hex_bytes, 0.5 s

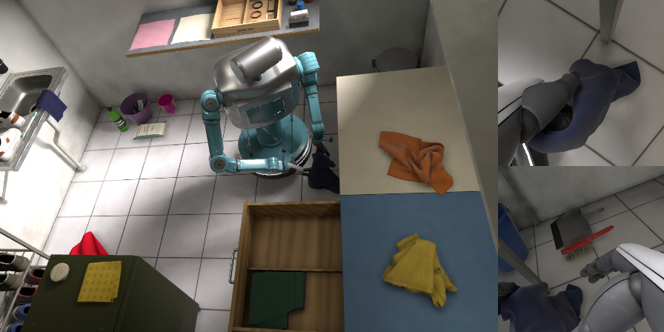R -126 1750 1227, 28 63 72, 72 36 -59, 96, tips 15 -12 123, 21 103 125, 4 106 126. L -33 1875 1313, -26 64 -72, -20 -77 -61, 0, tips 54 -100 78, 23 -47 56, 5 -46 55. Base. Camera 2121, -19 79 58, 97 24 0

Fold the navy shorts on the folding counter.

8008008008008008000008008008008008008008008008007BBB0661F800800800FFF800800800800800800800800800800800800
